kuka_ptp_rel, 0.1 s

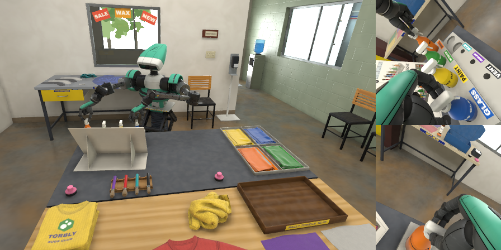R joints 91 18 -66 56 33 -101 95, 696 -202 207, 15 5 -99, 41 -91 1, 12, tips 15 34 123, 24 62 125, 6 61 124, -10 43 56, -22 42 51. L joints 88 48 -73 102 84 -63 -12, 540 90 178, 14 7 -99, -46 89 0, 38, tips 15 -20 125, 23 -74 125, 7 -73 125, -10 -40 66, -22 -39 60. Torso joints 243. Base. Camera 1805 821 806, -88 -25 -41, -29 96 4

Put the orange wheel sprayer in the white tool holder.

R: PTP_REL {A1 -0.32, A2 0.02, A3 -0.03, A4 0.14, A5 -0.11, A6 0.15, A7 0.22}
R: GRIP(0.0)
L: GRIP(38.2)
